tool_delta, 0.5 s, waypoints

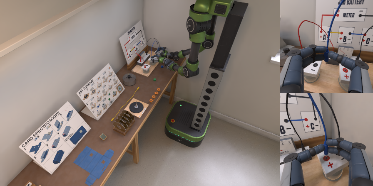R 171 1198 1765, -57 1 82, 82 -5 57, 4, tips 0 -12 127, 12 9 129, -12 10 130. L 87 1155 1558, -94 1 33, 33 6 94, 4, tips 0 12 127, 12 -9 130, -12 -10 130. Base. Camera 2138, -2 73 68, 100 2 0

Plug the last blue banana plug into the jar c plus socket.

R491499500500500500496t500507496i500493496m500493496 L500500500500500500496t500493496i500507496m500507497 B500500500
